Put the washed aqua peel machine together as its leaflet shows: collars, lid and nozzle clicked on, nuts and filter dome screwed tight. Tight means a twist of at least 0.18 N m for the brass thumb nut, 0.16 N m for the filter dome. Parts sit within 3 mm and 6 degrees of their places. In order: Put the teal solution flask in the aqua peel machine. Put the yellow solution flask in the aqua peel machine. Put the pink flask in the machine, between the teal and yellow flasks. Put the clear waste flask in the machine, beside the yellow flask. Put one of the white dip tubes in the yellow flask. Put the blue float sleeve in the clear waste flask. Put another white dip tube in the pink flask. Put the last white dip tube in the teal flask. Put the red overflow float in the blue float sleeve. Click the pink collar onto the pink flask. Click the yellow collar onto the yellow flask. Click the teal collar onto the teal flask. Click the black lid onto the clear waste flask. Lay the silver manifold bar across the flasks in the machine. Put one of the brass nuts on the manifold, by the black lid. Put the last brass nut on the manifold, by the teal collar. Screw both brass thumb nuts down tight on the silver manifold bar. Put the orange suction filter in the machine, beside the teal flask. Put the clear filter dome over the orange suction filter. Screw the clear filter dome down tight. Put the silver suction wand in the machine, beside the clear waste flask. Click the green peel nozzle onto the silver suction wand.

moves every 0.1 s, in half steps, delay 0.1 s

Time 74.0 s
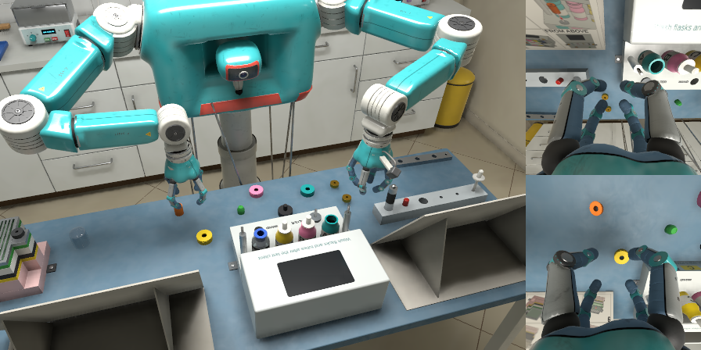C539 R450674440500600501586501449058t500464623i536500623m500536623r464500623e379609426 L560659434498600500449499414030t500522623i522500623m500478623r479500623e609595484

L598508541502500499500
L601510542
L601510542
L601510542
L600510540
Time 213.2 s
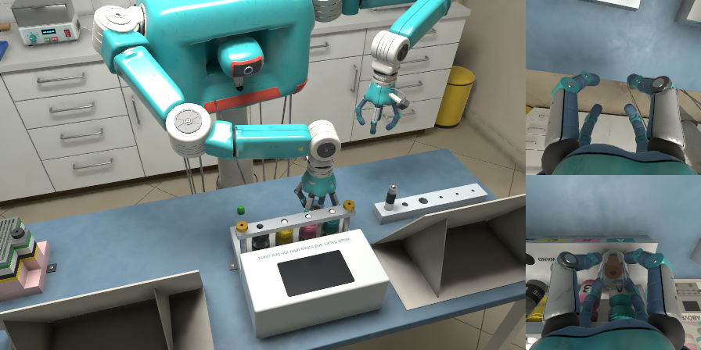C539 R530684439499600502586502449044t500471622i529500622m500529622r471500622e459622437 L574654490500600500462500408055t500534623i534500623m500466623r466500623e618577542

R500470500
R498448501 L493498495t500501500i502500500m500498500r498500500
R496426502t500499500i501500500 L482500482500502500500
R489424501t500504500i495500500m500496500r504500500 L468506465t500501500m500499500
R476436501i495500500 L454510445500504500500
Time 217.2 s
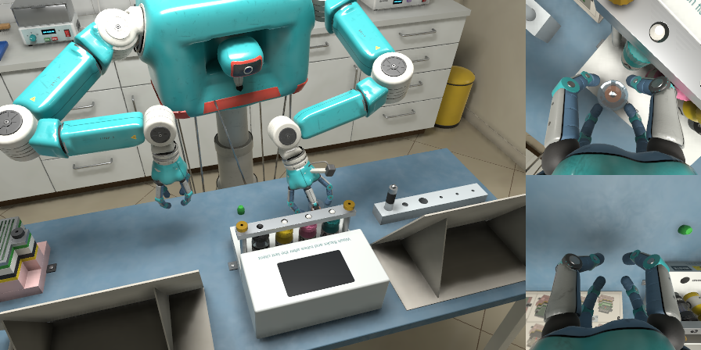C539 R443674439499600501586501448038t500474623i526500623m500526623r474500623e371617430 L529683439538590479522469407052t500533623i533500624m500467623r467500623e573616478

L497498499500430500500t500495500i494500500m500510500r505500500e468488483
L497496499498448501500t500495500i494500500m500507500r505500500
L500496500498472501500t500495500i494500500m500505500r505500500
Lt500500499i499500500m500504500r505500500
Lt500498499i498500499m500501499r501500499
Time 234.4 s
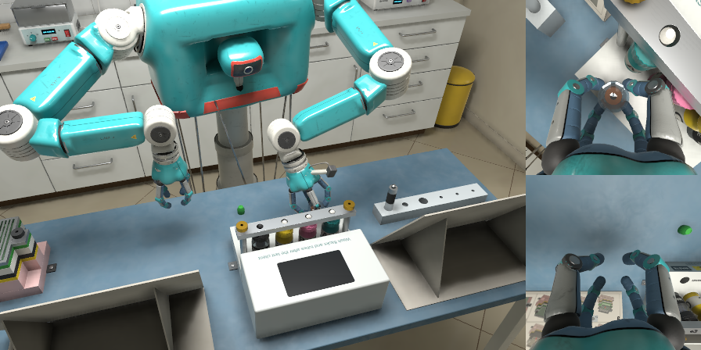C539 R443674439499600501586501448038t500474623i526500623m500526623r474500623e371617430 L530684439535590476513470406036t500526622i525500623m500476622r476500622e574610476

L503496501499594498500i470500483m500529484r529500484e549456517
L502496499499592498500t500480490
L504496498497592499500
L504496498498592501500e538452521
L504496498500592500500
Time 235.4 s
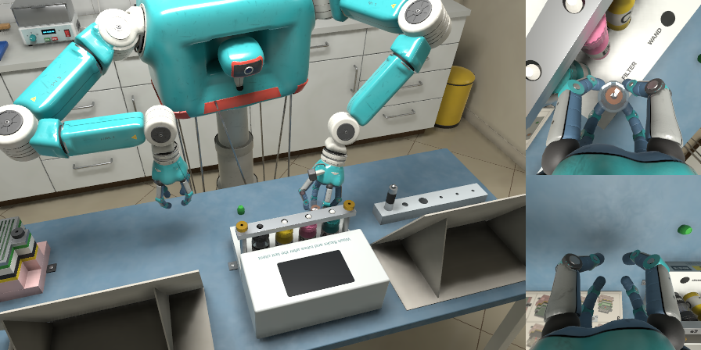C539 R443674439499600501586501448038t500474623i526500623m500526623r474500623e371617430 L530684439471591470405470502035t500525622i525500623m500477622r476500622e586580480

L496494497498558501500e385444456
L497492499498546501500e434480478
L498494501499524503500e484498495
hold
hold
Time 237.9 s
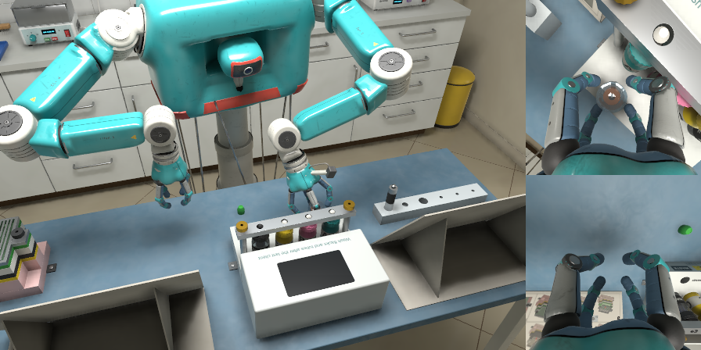C539 R443674439499600501586501448038t500474623i526500623m500526623r474500623e371617430 L530684439539590482527470408052t500532623i532500623m500467623r467500623e572612476

L500498500499436498500t500491501m500510501r510500501
L500496500500460500500t500495500i495500500m500507500
L500498500500486500500t500495500i494500500m500506500r506500500
L499498503500508500500t500498499i497500500m500502499r502500499
L500498504500528500500t500489496i487500495m500515494r515500494
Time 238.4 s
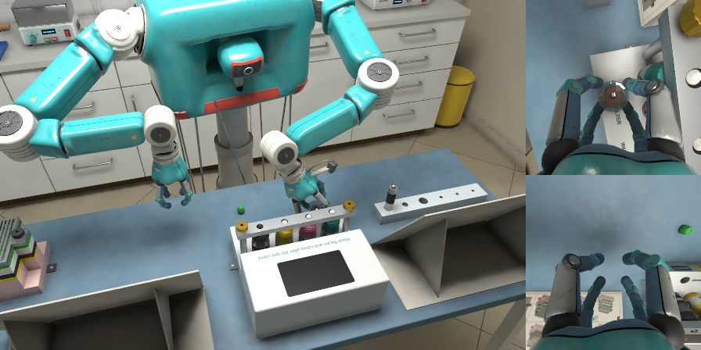C539 R443674439499600501586501448038t500474623i526500623m500526623r474500623e371617430 L530684438543590503568469433040t500527624i528500624m500473624r474500624e565617475

L500498504500548500500t500481491i476500488m500525487r525500487
L500498504500570500500t500482492i478500489m500523489r524500488
L500496504500586500500
L502496504499590498500
L501496502499590498500e546458510
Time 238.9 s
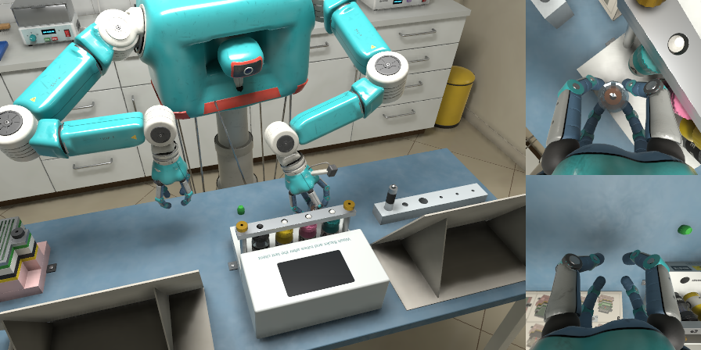C539 R443674439499600501586501448038t500474623i526500623m500526623r474500623e371617430 L530684439538590481525470408036t500525623i526500623m500476622r476500623e572612476

L503496501500592500500t500482492i477500489m500524489r524500489
L503496501500592500500
L503496501497592499500t500480490i474500486m500527486r527500486e547456521
L504496500497592499500t500478489i471500484m500529484r529500484
L504496498500592500500t500480490i474500486m500527486r527500486
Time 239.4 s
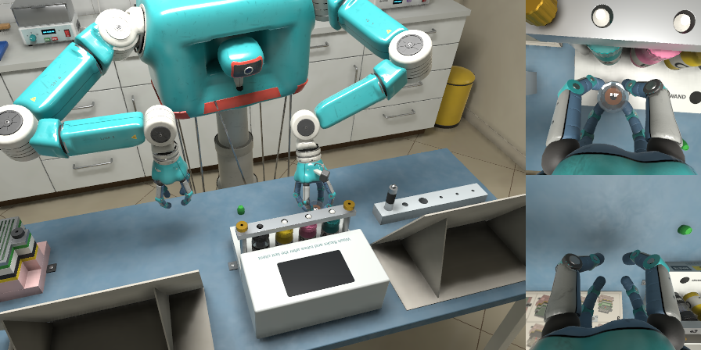C539 R443674439499600501586501448038t500474623i526500623m500526623r474500623e371617430 L530684439510590458446469422036t500524623i525500623m500476622r476500623e585601481

L504496498500592500500t500482492i477500489m500524489r524500489e525446514
L504496498497592499500t500480491i474500487m500527487r527500487
L502496499497590499500t500478489i471500485m500529485r529500484e481428485
L502496499500582500500t500480490i474500487m500526487r527500486
L500498500500574500500t500483492i478500490m500522490r522500490
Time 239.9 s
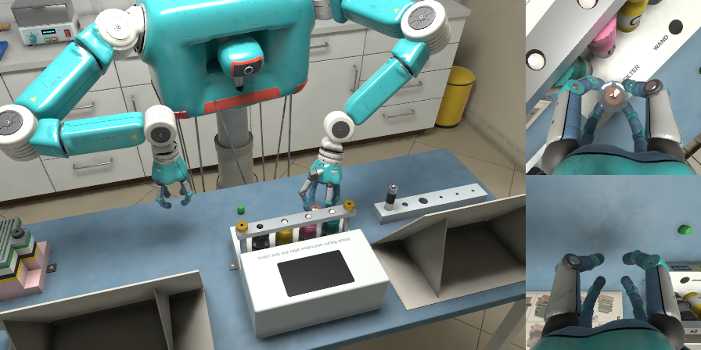C539 R443674439499600501586501448038t500474623i526500623m500526623r474500623e371617430 L530684440474590466405469491035t500524623i525500623m500476622r476500623e589584482

L499496498498566501500
L498494496498556501500t500482492i477500489m500524489r524500489e397454461
L499494498498540501500
L500494500499520503500t500480490i474500486m500527487r527500486e492500497
Lt500478488i471500484m500529484r530500483
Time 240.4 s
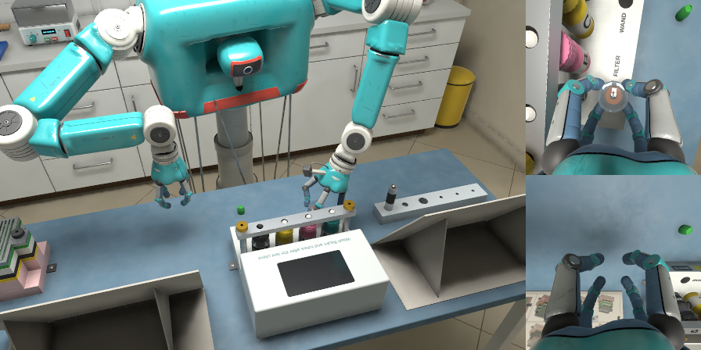C539 R443674439499600501586501448038t500474623i526500623m500526623r474500623e371617430 L531684439460590485415470544035t500524623i525500623m500476623r476500623e564568471

Lt500477488i470500483m500530483r531500482
Lt500479489i473501485m500528486r528501485
Lt500483492i479501489m500522490r522501489
hold
L498492501
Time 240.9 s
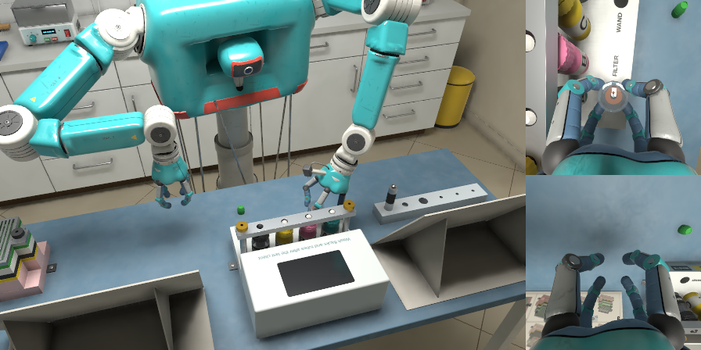C539 R443674439499600501586501448038t500474623i526500623m500526623r474500623e371617430 L531684439459590486417469546035t500524623i525500623m500476623r476500623e564568471

L498490501
Lt500482491i477501488m500524489r524501488
Lt500480490i474501486m500526487r527501486
Lt500478489i471501484m500529485r530501484
Lt500480490i474501486m500527487r527501486
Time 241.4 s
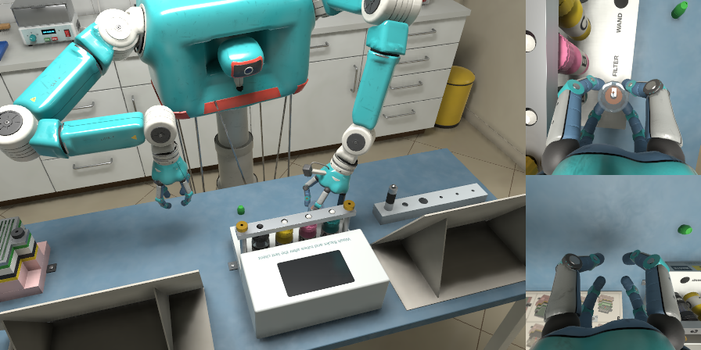C539 R443674439499600501586501448038t500474623i526500623m500526623r474500623e371617430 L531684439459590486416469545035t500524623i525500623m500476623r476500623e564568471

L498490501498498501500t500491497i488500496m500512496r512500496
L498490501498496501500t500501500i501500500m500499500r499500500
L499492503498486501500t500502500i502500500m500498500r498500500
L497494504498474501500t500503500i503500500m500498500r498500500
L496498505501452502500t500504499i504500499m500497499r498500499
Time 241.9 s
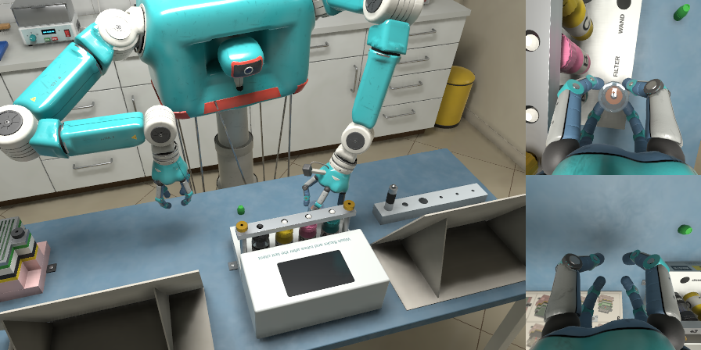C539 R443674439499600501586501448038t500474623i526500623m500526623r474500623e371617430 L530684439460590484414470542040t500526624i527500623m500473623r473500624e566568472

L497502506501428502500t500506500i505500500m500495500r495500500e617572547
L497500508501412502500m500495499r495500499
Re502500499 L500498504500402500500m500496500r497500500e575606544
L498496501499400498500m500499500
L492496497497400499500i501500500e488570495
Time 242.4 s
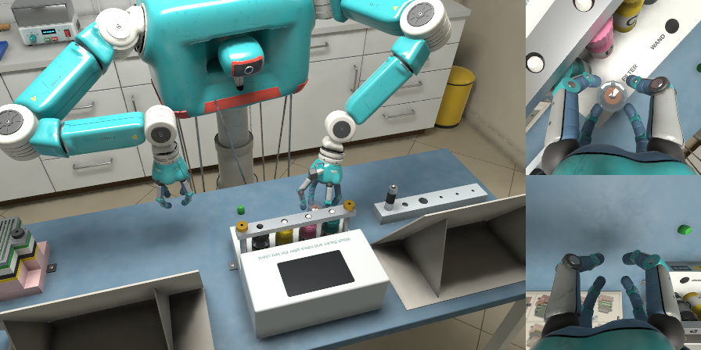C539 R443674439499600501586501448038t500474623i526500623m500526623r474500623e371617430 L530684440479590463408469477052t500532623i532500623m500467623r467500623e590587483

L493498499498400501500
L496498500498400501500e453552475
L496498500500398500500
L493498499499398498500
L495498498499400498500
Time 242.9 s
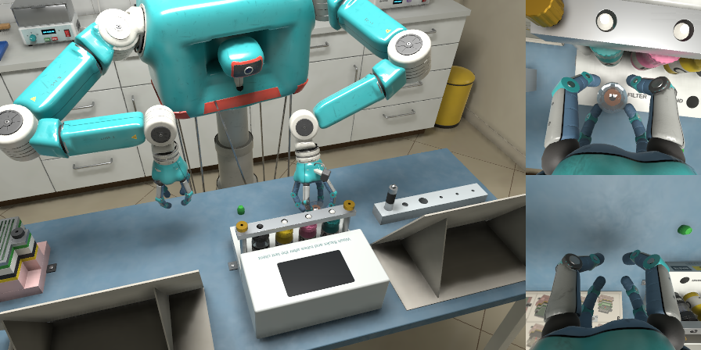C539 R443674439499600501586501448038t500474623i526500623m500526623r474500623e371617430 L530683439519590461466469411053t500533623i532500623m500467623r467500623e582603479

L497496499500400500500e446536483
L499496498500404500500
L499498498500408500500t500498500i499500500m500501500r501500500
L498498501500426500500t500494500i490500500m500510500r510500500
L498498501499452498500i495500500
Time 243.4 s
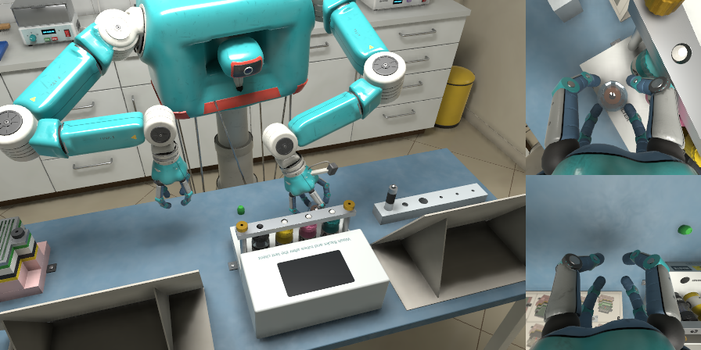C539 R443674439499600501586501448038t500474623i526500623m500526623r474500623e371617430 L530683439542590493551470420052t500532623i532500623m500467623r467500623e568614475

L500498500499476498500t500494500i495500500m500505500r505500500
L500496500500498500500t500498499m500503499
L501496502500520500500t500490496i485500495m500513495r514500495
L499498503498540501500t500482492i473500487m500525488r526500487
L499498503498562501500t500484493i476500489m500522490r524500489
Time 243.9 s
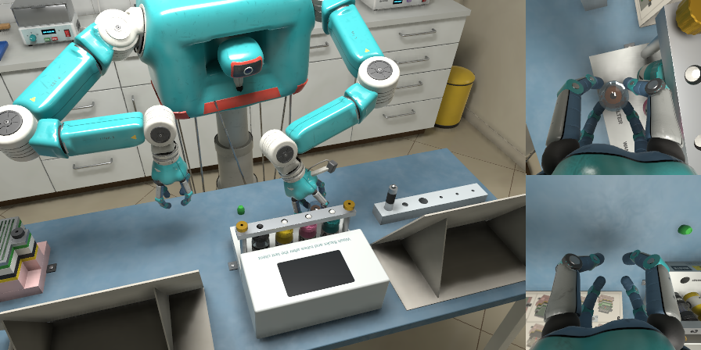C539 R443674439499600501586501448038t500474623i526500623m500526623r474500623e371617430 L530683439544590500564469429038t500527623i526500623m500475623r474500623e566615475

L500496504500580500500r522500489
L501496502499590498500t500483492i475500487m500523489r523500488
L501496502499592498500t500485494i477500489m500520491r521500490
L503496501499592498500t500484493i475500487m500523489r523500489
L503496501499592498500t500481491i472500484m500526486r526500486
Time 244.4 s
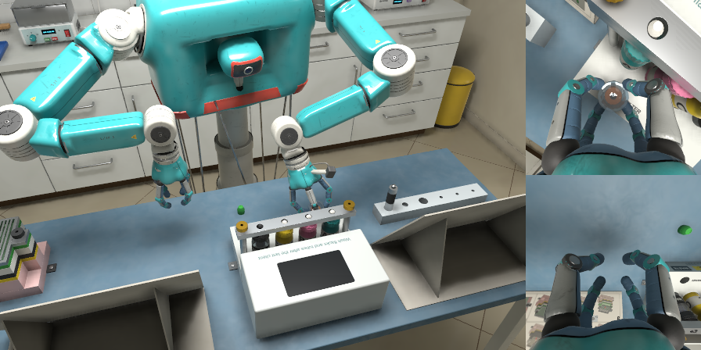C539 R443674439499600501586501448038t500474623i526500623m500526623r474500623e371617430 L530684439532590471499469405036t500525623i526500623m500476622r476500622e576608477

L502496499500592500500t500479490i469500482m500529484r529500484e546456519
L504496498500592500500
L504496498497592499500e541452522
L504496498497592499500
L504496498498592501500e515440508
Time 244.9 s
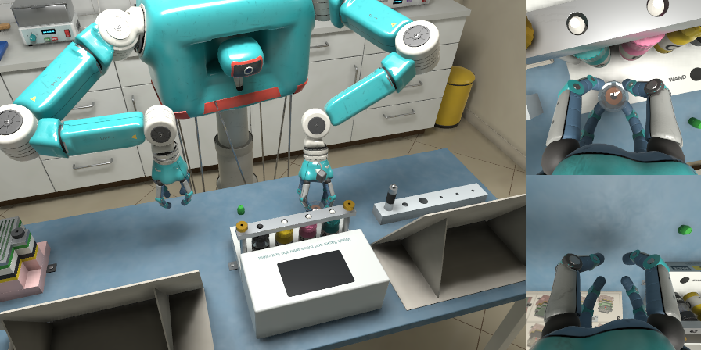C539 R443674439499600501586501448038t500474623i526500623m500526623r474500623e371617430 L530684440498590458426470439035t500525623i525500623m500476622r476500622e589596482

L502496499498592501500
L499496498497586499500
L498496501498578501500t500480490m501528485
L497496499498570501500i470500483m501528485r528500485
L498494496498560501500i469500482m501529484r529500484e378438451
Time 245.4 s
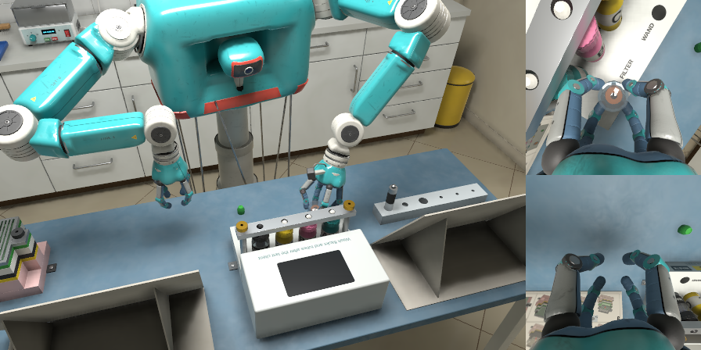C539 R443674439499600501586501448038t500474623i526500623m500526623r474500623e371617430 L530684440469590471405470506035t500525623i525500623m500476622r476500622e582576478

L497492499498548501500m501529484e429474476
L498494501498528501500m501529484e478496493
L498494501499510503500
hold
hold
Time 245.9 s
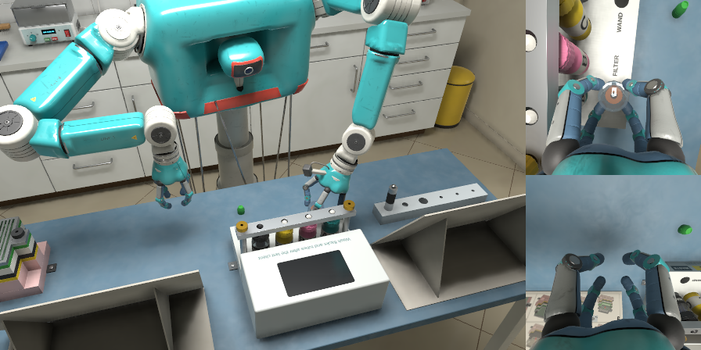C539 R443674439499600501586501448038t500474623i526500623m500526623r474500623e371617430 L531684439459590486416469546035t500525623i525500623m500476622r476500622e563568471

L496494502498498501500t500484493i476500488m501523489r523500489
L498494501498494501500t500494498i491500497m500508497r508500497
L499494503499484503500t500501500i501500500m500499500r499500500
L497494504499470503500t500502500i502500500m500498500r498500500
L495498503499446503500t500503500i503500500m500497500r498500500
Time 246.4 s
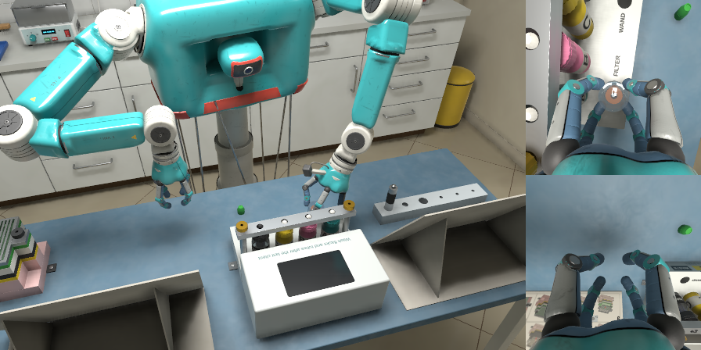C539 R443674439499600501586501448038t500474623i526500623m500526623r474500623e371617430 L531684439460590484414470541038t500526623i526500623m500475622r474500623e566568472

L494500505501424502500t500504500i504500500m500497500r497500500e630582554
L497500508500410500500t500504500i505500500m500496500r495500500e607606555
L497498504497402499500t500503500m500496500
L496496500498400501500t500502500m500497500r497500500e516586514
L495496498498398501500
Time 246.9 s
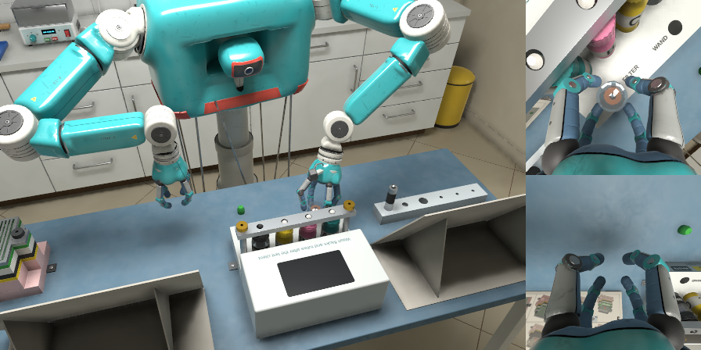C539 R443674439499600501586501448038t500474623i526500623m500526623r474500623e371617430 L530684440477590464406469483048t500531623i531500623m500470623r469500623e590588483

L493498499500398500500t500501500e465558480
L494498501500400500500
L495496498499400498500
L495498498499400498500e442542476
L496498500499400498500
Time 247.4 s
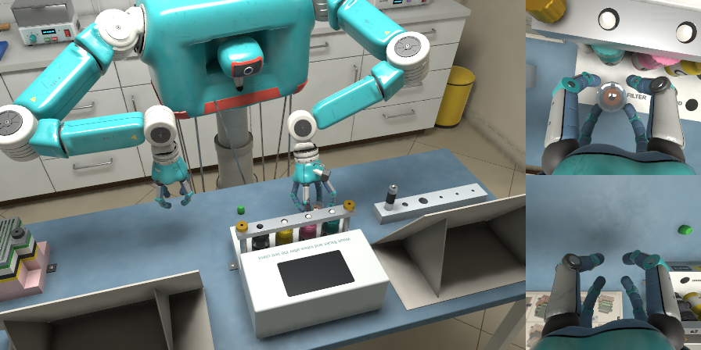C539 R443674439499600501586501448038t500474623i526500623m500526623r474500623e371617430 L529683439520590462469469410052t500533623i532500623m500467623r468500623e581604479

L497498499500400500500
L499498498500404500500
L499498498499410498500t500497500i497500500m500503500r503500500
L498498501499430498500t500490500i495500500m500510500r510500500
L498498501500454500500t500495500i495500500r507500500
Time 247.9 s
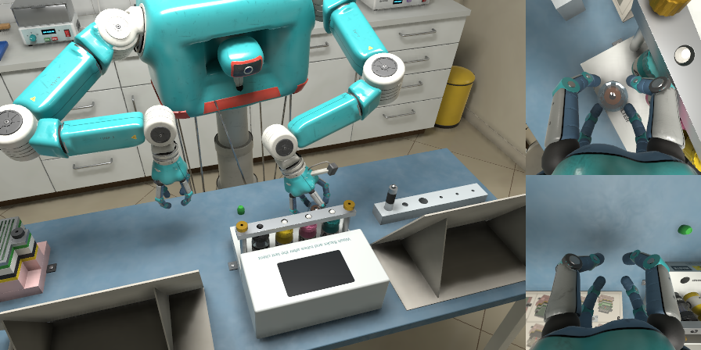C539 R443674439499600501586501448038t500474623i526500623m500526623r474500623e371617430 L530684439542590491546470417052t500533623i532500623m500467623r468500623e567614475

L500496500t500495500i495500500m500505500
L501496502498502501500t500501500i495500500m500503500r504500500
L500498504498524501500t500495498i494500498m500506498r506500498
L499498503500542500500t500486494i482500492m500519492r518500492
L501498502499562498500t500477489i472500485m500528484r529500484
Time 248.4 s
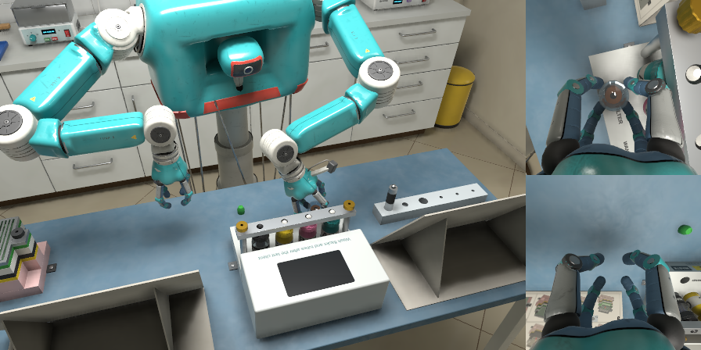C539 R443674439499600501586501448038t500474623i526500623m500526623r474500623e371617430 L529683439543590501566469431040t500528624i527500624m500475623r474500623e566615475

L502496504499580498500t500476488i470500483m500530482r530500482
L502496504500586500500m500530483r529500484
L501496502499586498500t500478489
L503496501499586498500
L503496501499588498500e546458514
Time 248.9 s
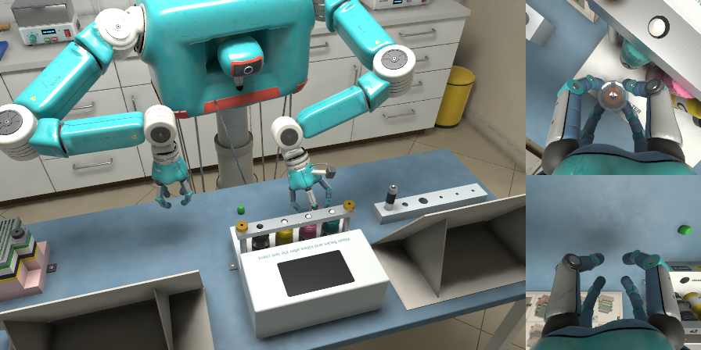C539 R443674439499600501586501448038t500474623i526500623m500526623r474500623e371617430 L530684439532590471500470405035t500525623i526500623m500476622r477500622e576609477

L502496499497588499500
L504496498497588499500
L504494498497588499500
L503494496499588498500e531448516
L503494496500588500500
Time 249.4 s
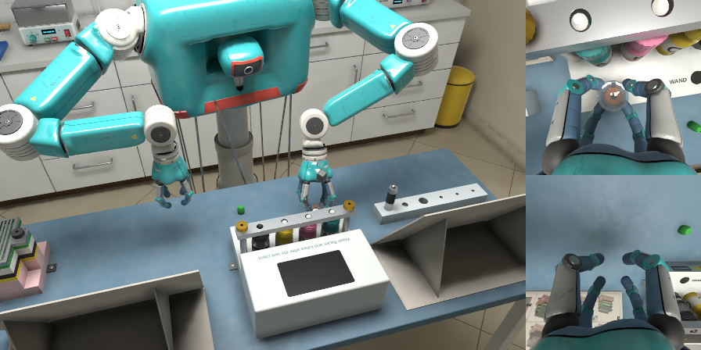C539 R443674439499600501586501448038t500474623i526500623m500526623r474500623e371617430 L530684440500590457429470436035t500525623i526500623m500476622r477500622e588598483

L503494496498586501500e504438500
L501494497496572502500
L501494497498554501500
L499494498498532501500
hold
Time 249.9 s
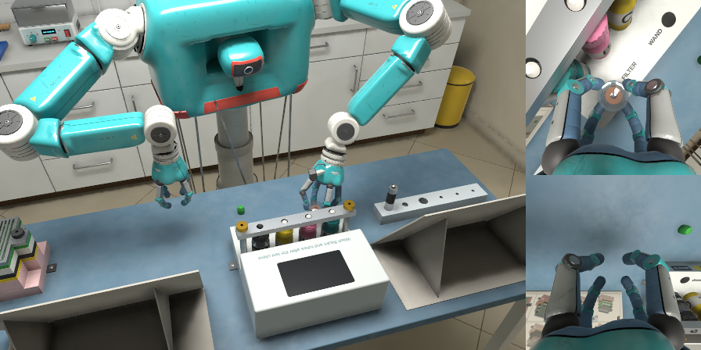C539 R443674439499600501586501448038t500474623i526500623m500526623r474500623e371617430 L530684440472590468405469498035t500525623i526500623m500477622r477500622e588582481

hold
L497494499498520501500e471472483
L497494499498542501500
L496494497498550501500
L499492498498546501500
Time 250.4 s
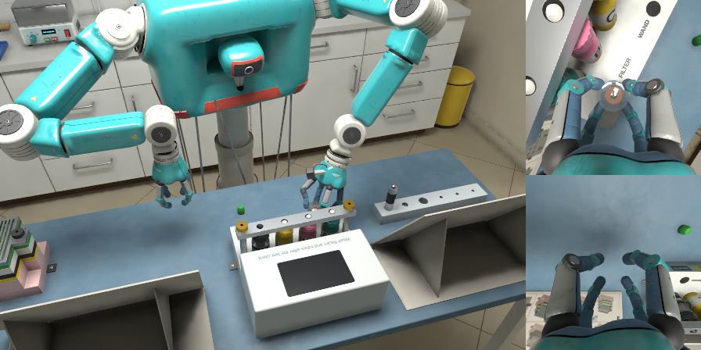C539 R443674439499600501586501448038t500474623i526500623m500526623r474500623e371617430 L531684440466590475406469517035t500525623i526500623m500476622r477500622e579574477

L499492498498530501500
hold
hold
hold
L498492501498496501500t500483492i476500488m500523488r522500489
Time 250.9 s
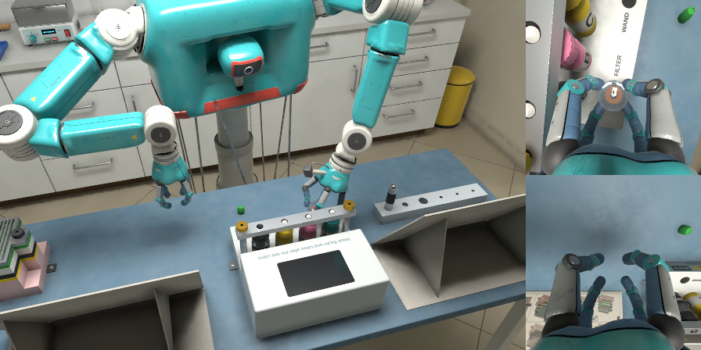C539 R443674439499600501586501448038t500474623i526500623m500526623r474500623e371617430 L531684439461590483413470538035t500525623i526500623m500477622r477500622e565568472

L496492502499494503500t500494498i491500497m500509497r508500497
L496494502499484503500t500501500i501500500m500499500r499500500
L495494503499472503500t500502500i502500500m500498500r498500500
L494498505501452502500t500503500i503500500m500498500r498500500e608564543
L495500507501432502500t500504500i504500500m500498500r498500500e620594557
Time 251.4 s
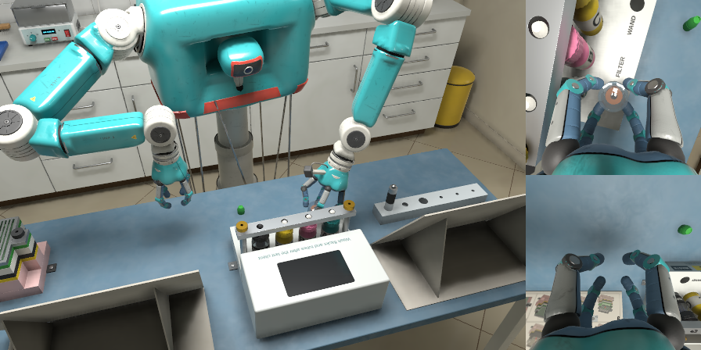C539 R443674439499600501586501448038t500474623i526500623m500526623r474500623e371617430 L530684439463590478409469528040t500527623i527500623m500473623r473500622e573570474

L498498505500416500500t500504500i504500500m500496500r495500500e589604550
L499498503497406499500t500503500i504500500
L496498502498402501500t500502500e511582512
L495496498498402501500
L493498499500402500500t500501500r499500501e462556479
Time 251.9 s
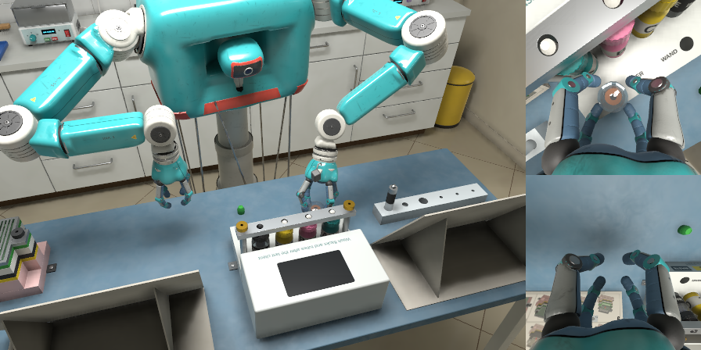C539 R443674439499600501586501448038t500474623i526500623m500526623r474500623e371617430 L530684439489590458416469455051t500532623i532500623m500468623r469500623e591594484

L494500501500402500500
L494498501499402498500
L496498500499402498500e445540477
L497498499500402500500
L497496499500402500500
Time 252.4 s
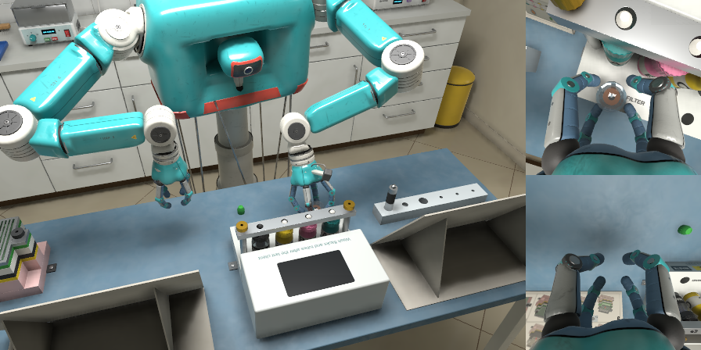C539 R443674439499600501586501448038t500474623i526500623m500526623r474500623e371617430 L529684439527590467486469406052t500533623i533500623m500467623r467500623e578608478

L497498499499406498500
L499498498499412498500t500499500i499500500m500502500r502500500
L500498500498430501500t500490500i490500500m500505500r506500500
L500498500498452501500
L498496501500476500500t500495500i495500500m500505500r506500500
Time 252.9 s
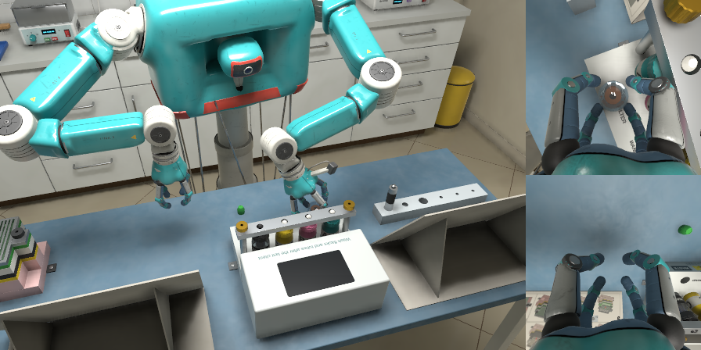C539 R443674439499600501586501448038t500474623i526500623m500526623r474500623e371617430 L530684439543590498561469427048t500530623i531500623m500469623r469500623e566617476

L498496501500496500500t500502500i500500499m500505500r506500500
L497498504500518500500m500505500
L500498504500536500500t500492498i490500497m500508498r508500497
L500496504499544498500t500482494i478500492m500516493r518500492
L499496503499546498500t500480492i474500489m500521490r523500488
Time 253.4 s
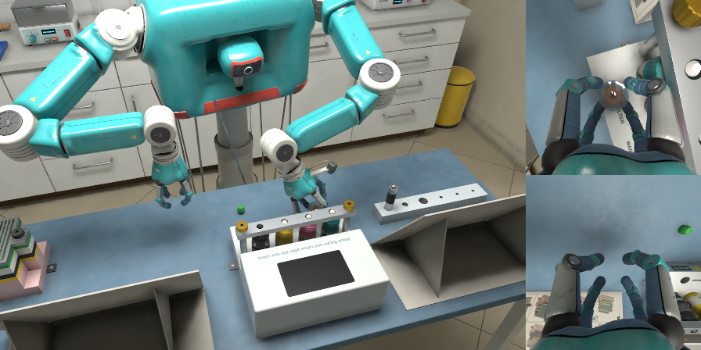C539 R443674439499600501586501448038t500474623i526500623m500526623r474500623e371617430 L529684439543590497559470425039t500527624i527500623m500475623r475500624e567617476

L499496503500534500500t500481491i475500488m500522489r523500488
Lt500483492i476500489m500520490r521500490
hold
Lt500481491i474500487m501522489r523500488
Lt500478489i470501484m501526486r527501485
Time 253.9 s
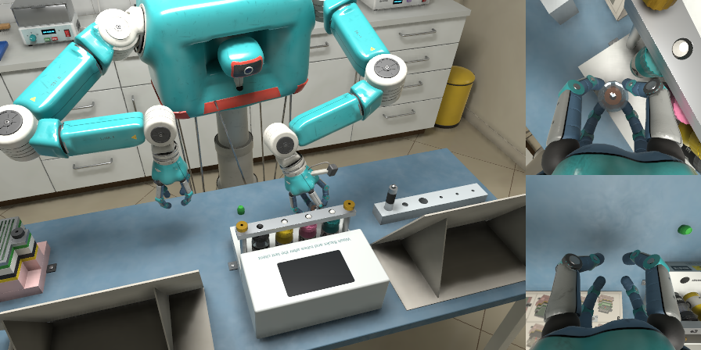C539 R443674439499600501586501448038t500474623i526500623m500526623r474500623e371617430 L530684439541590487539469413036t500525623i525500623m500476622r476500623e570615476

L498496501499516498500t500476488i468501482m501528484r530501483
L499496503499536498500m501528484
L499494503499548498500i468501482
L499494503499550498500i468501482m501528485
L498494501499534498500
